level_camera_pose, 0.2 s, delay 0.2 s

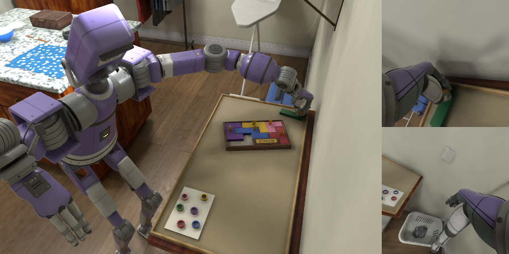R -297 556 339, 0 100 0, 81 0 -59, 96, tips 15 -12 123, 21 106 124, 4 106 125, -13 107 122. L 437 812 977, 0 100 0, -93 0 -36, 5, tips 15 -36 124, 24 -54 126, 7 -57 125, -10 -41 61. Base. Camera 854, -3 67 74, 100 5 0
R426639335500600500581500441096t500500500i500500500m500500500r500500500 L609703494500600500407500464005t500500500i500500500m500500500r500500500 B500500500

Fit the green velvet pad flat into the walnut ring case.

L609700494500600500407500464000t501492497i499503498m500504498r500500497
